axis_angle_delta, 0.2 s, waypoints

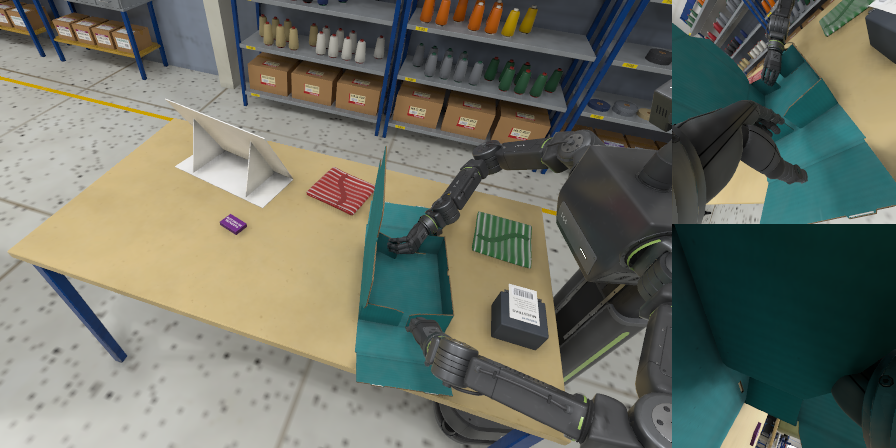R 530 -116 45, 85 -10 -51, 11 99 0, 0, tips 8 32 103, 16 44 106, 3 43 105, -10 42 101, -24 40 92. L 489 237 117, 1 -7 -100, -10 99 -7, 67, tips 12 -2 105, 17 -86 105, 3 -77 106, -11 -78 102, -23 -76 91. Base. Camera 732 633 906, -2 -70 -72, -100 -4 7

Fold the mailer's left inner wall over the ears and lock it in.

right position: 0.1 0.0 -0.5; rotation: 0.82 0.38 0.42 0.2; thumb: 0.7 2.3 -1.0; index: 0.1 -1.6 -0.7; middle: 0.0 -0.2 -0.1; ring: 0.0 0.0 0.0; little: -0.1 0.0 0.0
left position: 1.1 7.1 -0.6; rotation: -0.19 -0.05 0.98 7.6; gripper: 8.1; thumb: 0.0 1.2 -0.2; index: 0.0 -0.3 -0.1; middle: 0.0 -1.3 -0.1; ring: 0.0 -1.2 0.0; little: -0.1 -1.2 -0.5
base: 0.0 0.0 0.0
